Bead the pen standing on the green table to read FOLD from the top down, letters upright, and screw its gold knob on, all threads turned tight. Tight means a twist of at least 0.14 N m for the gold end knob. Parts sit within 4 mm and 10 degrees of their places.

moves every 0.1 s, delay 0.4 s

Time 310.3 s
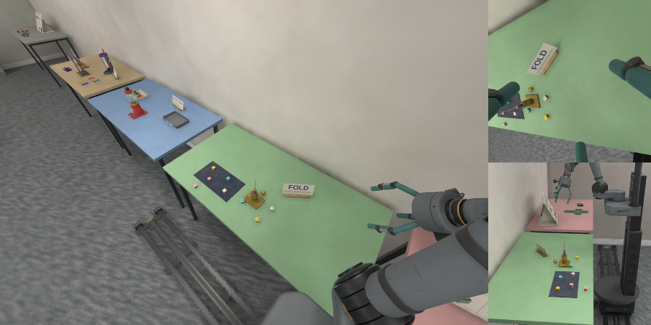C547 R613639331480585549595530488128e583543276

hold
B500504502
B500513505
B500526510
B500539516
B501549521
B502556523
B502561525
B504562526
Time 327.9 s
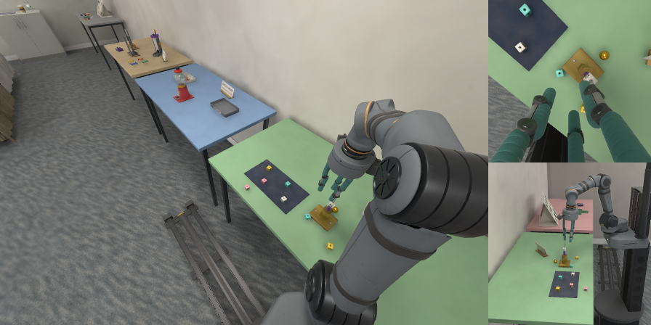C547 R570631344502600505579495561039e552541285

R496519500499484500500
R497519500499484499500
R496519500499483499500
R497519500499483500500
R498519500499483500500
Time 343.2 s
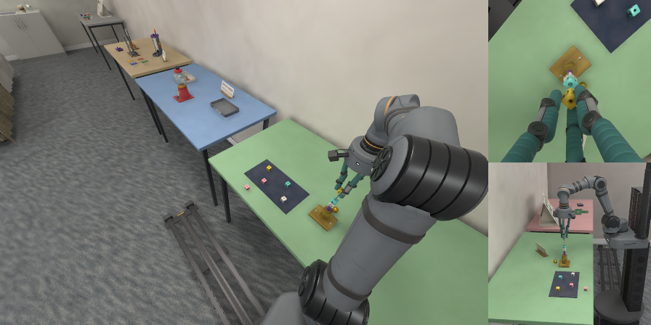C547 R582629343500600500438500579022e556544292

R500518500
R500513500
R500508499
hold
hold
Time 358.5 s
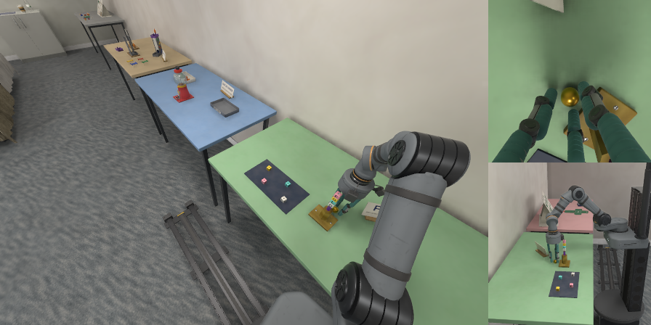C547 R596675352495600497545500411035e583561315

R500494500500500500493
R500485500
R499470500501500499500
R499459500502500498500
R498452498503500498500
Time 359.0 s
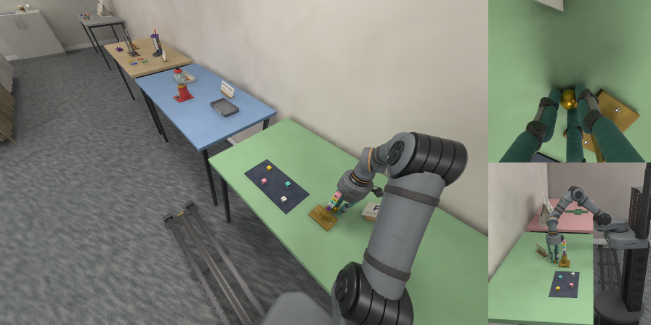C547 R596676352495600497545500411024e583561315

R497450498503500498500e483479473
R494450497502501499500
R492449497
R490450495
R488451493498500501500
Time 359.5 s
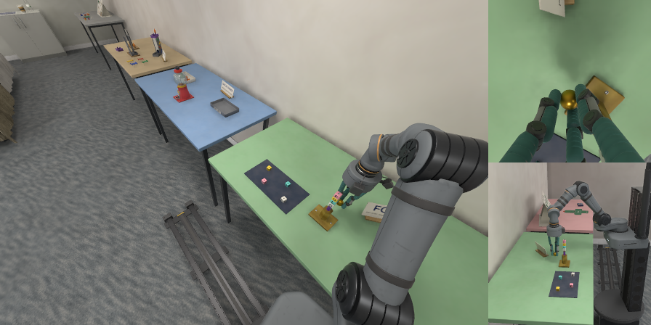C547 R596659352498600501545502411024e579552305

R483453491496500502500
R479458490495500503500
R478476489496500503500
R479495490497500502500
R486507494
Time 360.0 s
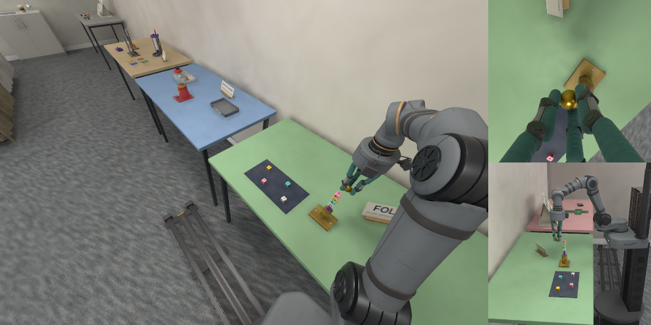C547 R591631349499600503545503411024e571545293

R494511498
R499508499
hold
hold
hold
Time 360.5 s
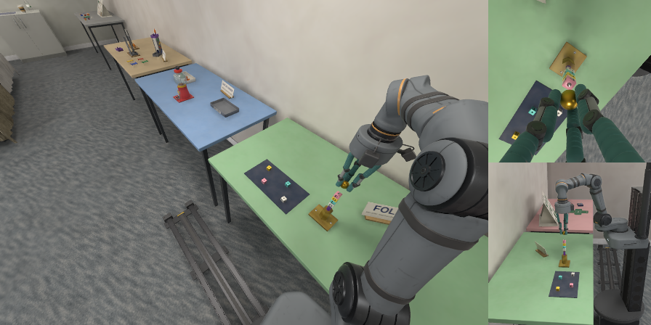C547 R581621344496600498544500410024e568543290

R501504501
R501509501
R502511500
R501511500
R501509500
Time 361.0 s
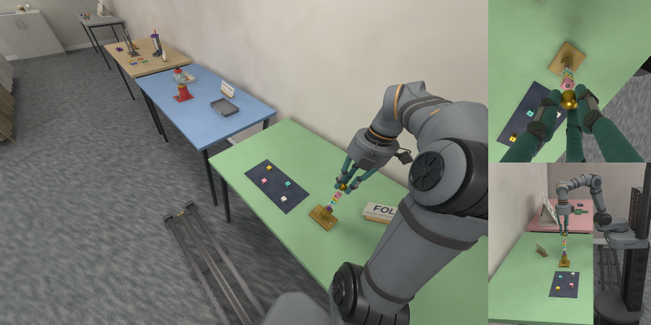C547 R581623344495600497544500410024e567543290

R500507500
R500506500
R500505500500503500500
R500502500500515500500e496500502
R500501500500529501500
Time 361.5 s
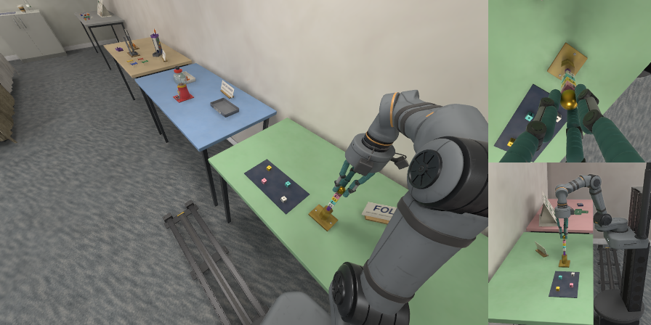C547 R581628344495600497544500410024e568543291

R499501500500542500500
R499501500500551500500
R500501501500554501500
R500501501500554501500
R500501501500554500500
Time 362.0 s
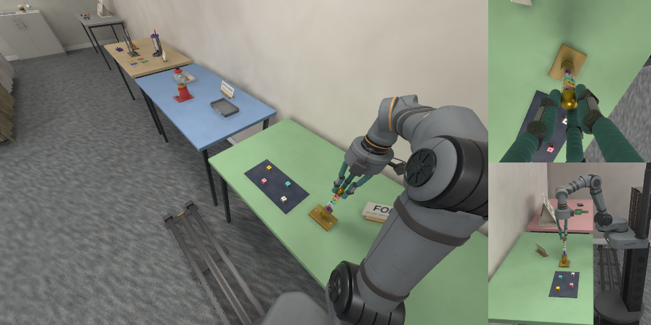C547 R582630344495600498523500403024e567543291

R499501500501554500500e485499497
R499501500501554500500
R499501501501554500500
R500501501500554500500
R500501501500555500500
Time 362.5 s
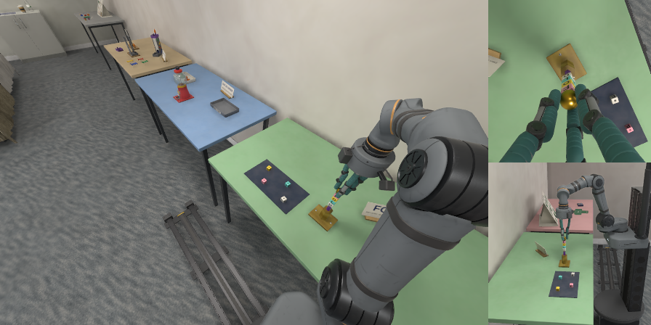C547 R581630344496600503423499436024e561543289

R500501501501554500500
R500501500501554499500
R501501501500555499500
R501501501500555500500
R501501501500554500500
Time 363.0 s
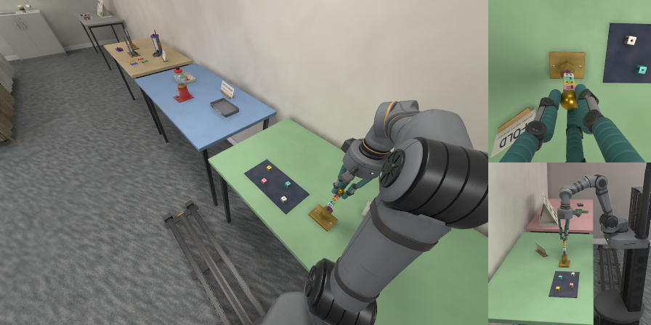C547 R581630344501600505403500523024e556543289

R500501500500555499500
R500501500500554499500
R501501500500554499500
R501501500500555499500
R501501500500554499500
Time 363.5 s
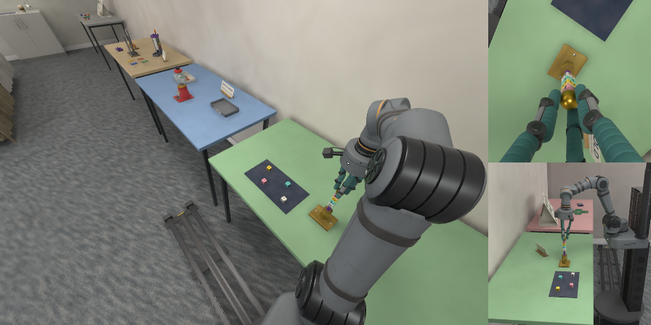C547 R581630344504600501470500595024e553544291

R501501500500554500500e499508508
R501501500499554500500
R500501500499555499500
R500501500499555499500
R500501500500554500500
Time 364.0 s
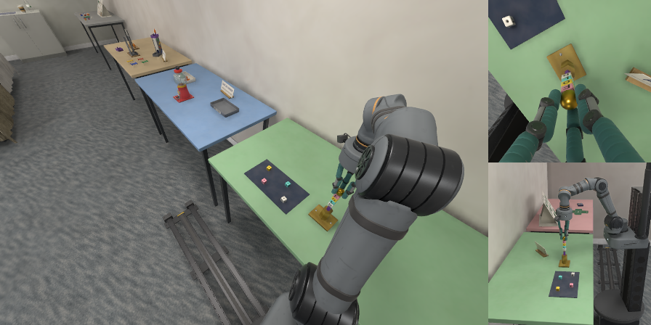C547 R581630344503600496573500568024e552547296

R500501500500553500500
R500501500499547500500
R500501500499537500500
R500501500500521500500
hold
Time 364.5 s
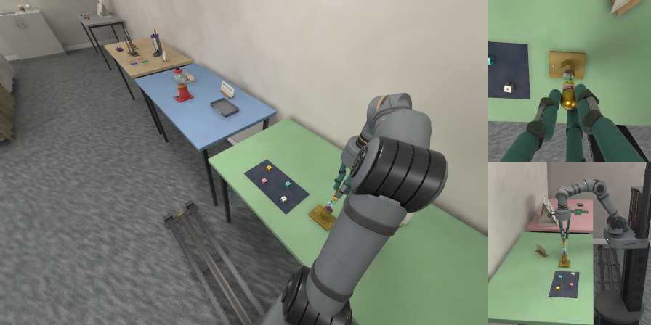C547 R581630344499600495598500482024e552550297

hold
R500501500499503501510
hold
R500501500500489500500
R500500500501472500500
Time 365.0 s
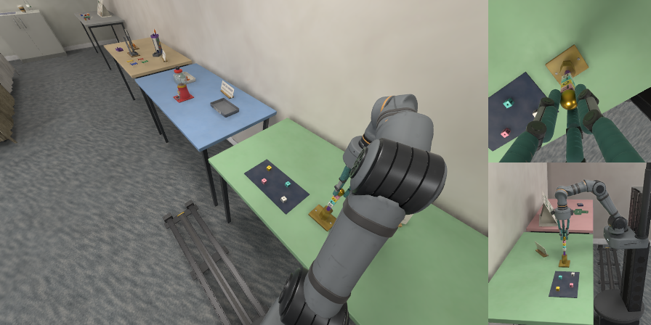C547 R581630344497600496574500433024e553550297

R500499500501457500500
R501499500500449500500
R500500500500446500500
R500500500501445500500
R500499500501446500500
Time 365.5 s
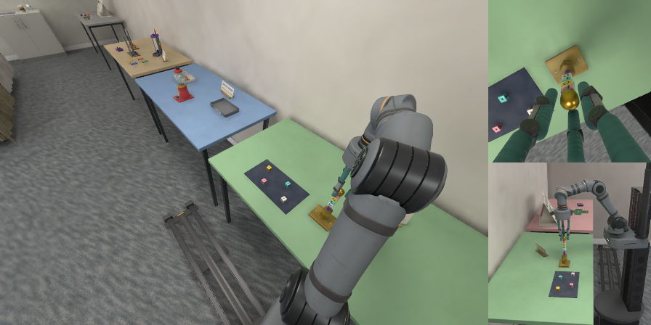C547 R581631344497600495585500447034e553550297

R500499500501446500500
R500500500500446500500e497497495
R500500500500446501500
R500500500500446501500
R501500500500446501500
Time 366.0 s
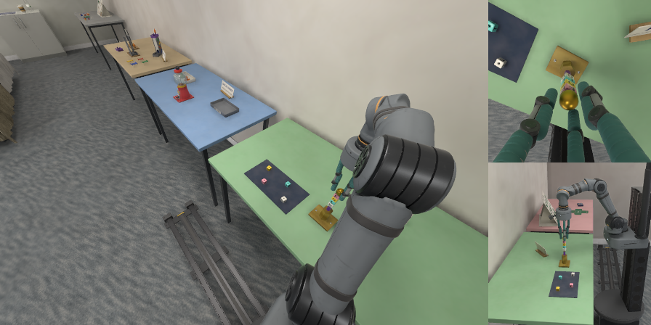C547 R581630344503600496585500552034e552547295

R500499500500446501500
R500499500500445501500
R500500500500445501500
R500500500500446501500
R500500500500446500500e504499498
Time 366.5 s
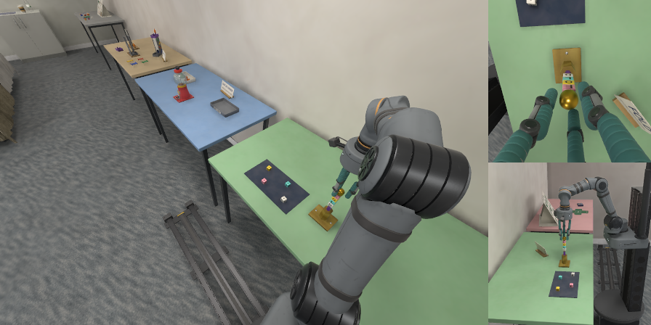C547 R581630344504600499510500599034e552545293

R500500500499446500500
R500500500499446500500
R501500500499446501500
R500499500499446501500
R499499500499445500500
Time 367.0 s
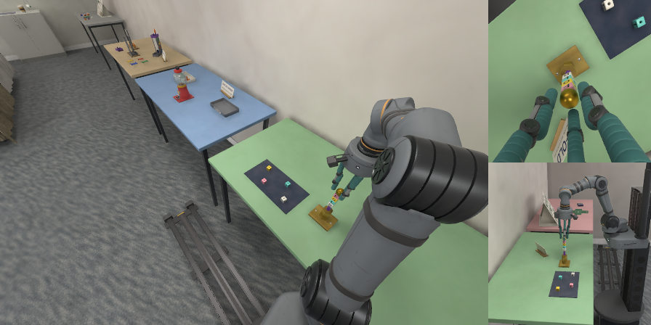C547 R581630344502600502419500559034e555544291

R500500500500445500500
R500500500500446500500e505500500
R501500500500446500500
R499500500499446500500
R500500500499446500500
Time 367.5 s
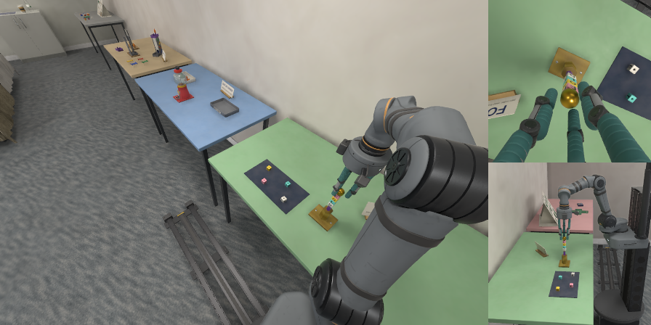C547 R581629344500600501412500452034e560543290

R501500500500447500500
R500500500501454500500
R499499500501463500483
R500499500500476500500
hold
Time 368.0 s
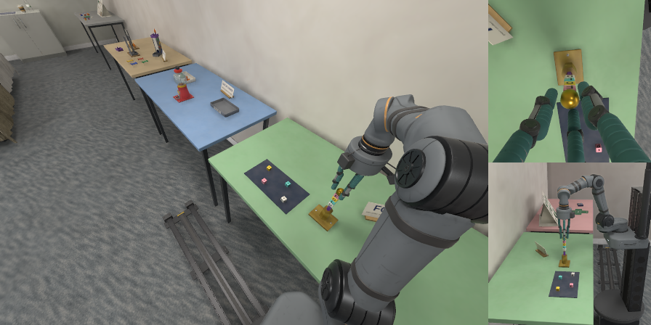C547 R581629344499600499486499401034e563543290

R500501500500511500500
R500501500500528500500e492500502
R500501500500542500500
R500501500500551499500
R500501500500554500504
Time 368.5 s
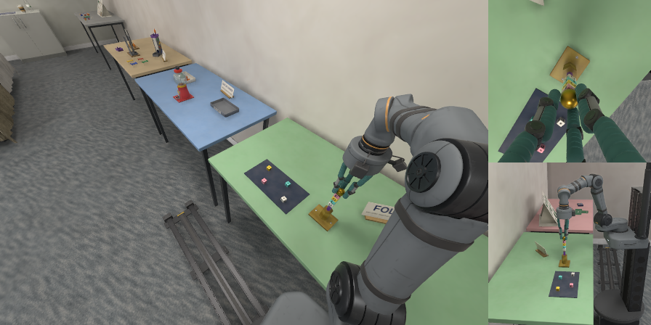C547 R581629344500600500542500409025e566543289

R500501500500555500500
R500501501500554500500
R500501501500554500500
R501501500500555500500
R501501500500554500500
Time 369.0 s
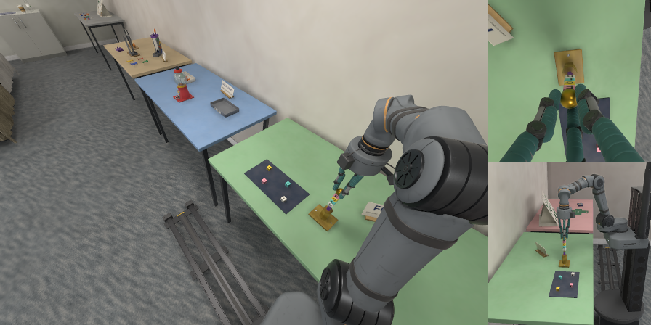C547 R581629344500600500465500406024e562543290

R500501500500554500500
R500501500500554500500
R500501500500555500500
R500501500500554500500e491503504
R500501500500554500500
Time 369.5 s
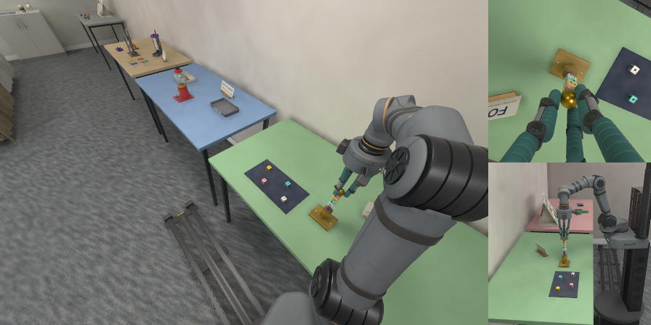C547 R581629344500600500402500482024e559543291

R500501500500554499500
R500501500500555500500
R501501500500555500500
R500501500500555500500
R500501500500554500500
